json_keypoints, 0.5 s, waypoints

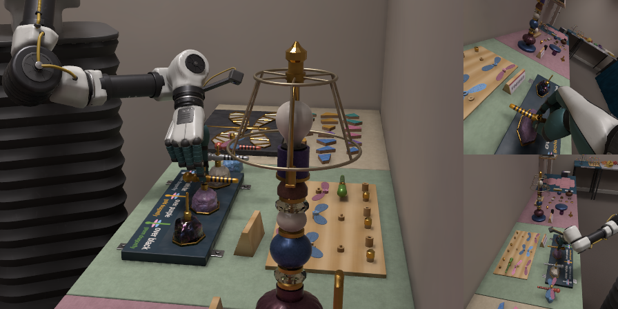R 229 -485 87, 17 -11 -98, -52 -86 1, 2, tips 15 34 124, 16 56 126, 7 45 63, -10 43 56, -22 41 51. Base. Camera -144 -1670 526, 33 89 -30, 94 -34 0
{"arm": {"points": [209.0, -471.7, 204.7, 234.5, -475.4, 87.0, 223.1, -494.3, 87.2], "thumb": [15.0, 33.6, 123.9], "index": [16.0, 56.3, 125.5], "middle": [6.6, 45.0, 62.9], "ring": [-9.9, 43.0, 55.9], "little": [-21.7, 41.4, 51.2]}, "base": [0.0, 0.0, 0.000]}

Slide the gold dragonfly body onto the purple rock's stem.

{"arm": {"points": [208.5, -471.7, 202.2, 236.4, -472.0, 84.5, 220.7, -497.8, 84.7], "thumb": [14.9, 28.8, 124.0], "index": [14.9, 60.9, 125.9], "middle": [6.6, 45.0, 62.8], "ring": [-10.0, 43.3, 55.6], "little": [-21.3, 41.4, 51.2]}, "base": [-0.2, -0.3, 0.000]}
